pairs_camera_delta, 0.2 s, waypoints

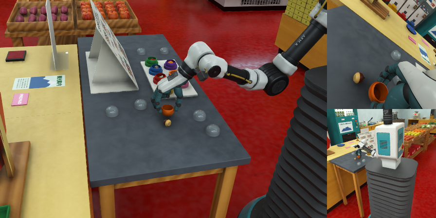R 14 -3 1123, -5 84 54, -99 4 -16, 43, tips 15 17 124, 24 74 125, 6 75 125, -10 40 64, -21 39 58. Base. Camera 1463, 5 -84 -55

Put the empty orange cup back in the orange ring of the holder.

position x=+2 y=-34 z=-5 rotation rx=+0.7 ry=-4.4 rz=-2.4 grip=-16 thumb thumb_x=+1 thumb_y=+15 thumb_z=-2 index index_x=-1 index_y=-8 index_z=-1 middle middle_x=+0 middle_y=-8 middle_z=-2 ring ring_x=+0 ring_y=+0 ring_z=-3 little little_x=+1 little_y=+0 little_z=-3 | base forward=+0 left=+0 turn_left=+0.0
